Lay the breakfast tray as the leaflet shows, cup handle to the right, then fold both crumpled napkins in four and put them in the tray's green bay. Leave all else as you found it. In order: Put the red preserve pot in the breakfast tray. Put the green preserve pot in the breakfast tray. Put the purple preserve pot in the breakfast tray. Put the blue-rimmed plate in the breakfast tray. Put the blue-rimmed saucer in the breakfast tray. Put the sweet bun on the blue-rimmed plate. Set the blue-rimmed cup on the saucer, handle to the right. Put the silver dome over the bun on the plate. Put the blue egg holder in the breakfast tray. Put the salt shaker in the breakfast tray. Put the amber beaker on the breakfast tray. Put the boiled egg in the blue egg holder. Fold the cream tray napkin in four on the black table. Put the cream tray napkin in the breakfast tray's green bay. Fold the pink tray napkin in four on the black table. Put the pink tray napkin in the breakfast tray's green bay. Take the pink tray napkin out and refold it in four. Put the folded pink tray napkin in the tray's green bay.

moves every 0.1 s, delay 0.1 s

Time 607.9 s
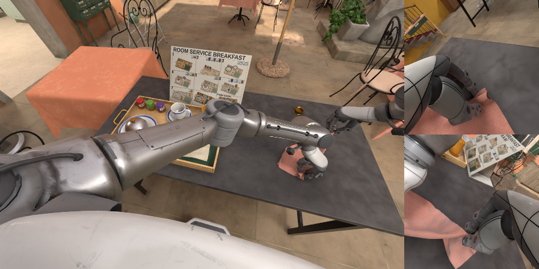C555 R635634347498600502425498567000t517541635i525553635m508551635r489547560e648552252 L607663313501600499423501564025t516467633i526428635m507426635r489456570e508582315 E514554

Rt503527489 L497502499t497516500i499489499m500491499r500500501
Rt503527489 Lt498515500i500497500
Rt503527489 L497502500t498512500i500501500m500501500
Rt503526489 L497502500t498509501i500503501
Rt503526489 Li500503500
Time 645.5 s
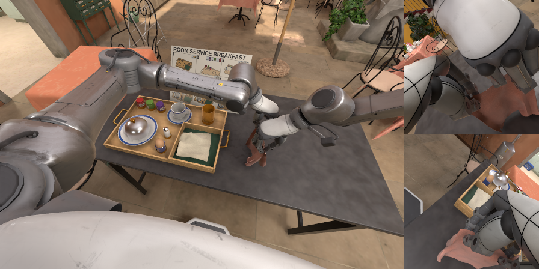C555 R550623319507600498401507516000t517543633i525558635m507558635r489546561e625515283 L553623342506600499401506515000t517456634i526442635m506444635r489454561e438564348 E514554

R467501503500506497500t501517493 L472502503500506497500t502481492
R468502503500505497500t501517493 L473502503500505497500t502481492
R470502503500504498500t501517493 L474502504499504498500t502481492
R472502503500502498500t501517493 L475502504499503498500t502481492
R473502504500502498500t501517493 L475503505499502498500t502481492
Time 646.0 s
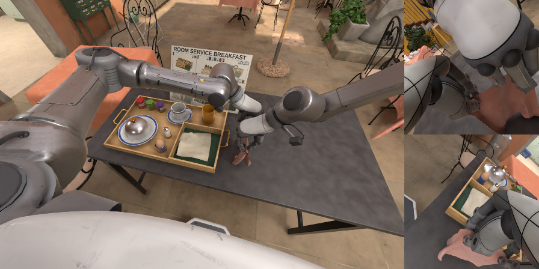C555 R534625322512599497404512523000t517543633i525558635m507558635r489546561e609509296 L539625345511599498403511523000t517456634i526442635m506444635r489454561e425564346 E514554

R474503504500501498500t501517493 L476503505499501498500t502481492
R474504505500501498500t501517493 L476503505499501498500t502481492
R475504504500501498500t501517493 L477504505500501498500t502481492
R476504504500501498500t501517493 L477504505500501498500t502481492
R476504504t501517493 L477505505499500498500t502481492
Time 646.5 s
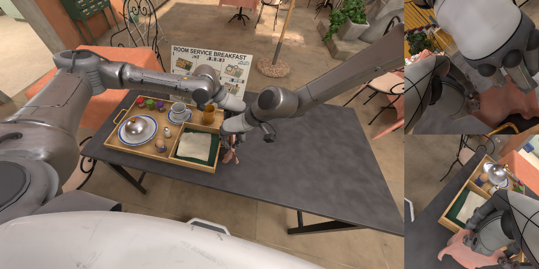C555 R522627325516599496405516525000t517543633i525558635m507558635r489546561e593507304 L528627348514599496404515525000t517456634i526442635m506444635r489454561e413564343 E514554

R476505504500500499500t501517493 L477505505t502481492e480498493
R476506504500500499500t501517493 L476506505500500499500t502481492e482498493
R476507504500500499500t501517493 L476506505t502481492
R477507504t501517493 L477507505t502481492
R477507504t501517493 L478508505t502481492
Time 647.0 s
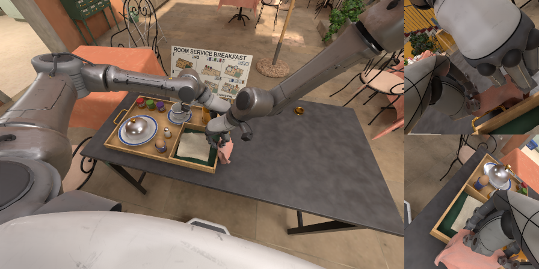C555 R511631328517598495405518525000t517543633i525558635m507558635r489546561e579510310 L517631350516599496404517524000t517456634i526442635m506444635r489454561e403564339 E514554

R478508503500500500500t501517493 L479509505500500500500t502481492
R478510503t501517493 L480509504t502481492
R479511503t501517493 L479510504t502481492
R479511503t501517493 L480510505t502481492
R479511503t501517493 L480511505500500500500t502481492
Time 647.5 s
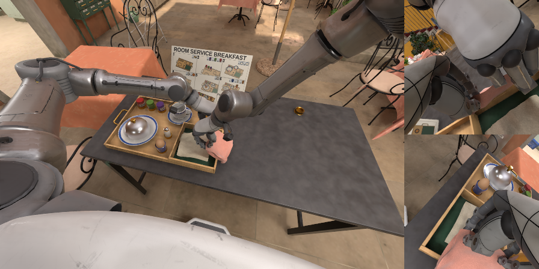C555 R501636331518598495405518525000t517543633i525558635m507558635r489546561e568515314 L506636353516599496404517524000t517456634i526442635m506444635r489454561e396566335 E514554

R480511503t501517493 L480511504t502481492
R480511503t501517493 L481511504t502481492
R481511503t501517493 L482510504t502481492e493502495
R482510502t501517493 L483510504t502481492
R483509502t501517493 L484510503t502481492
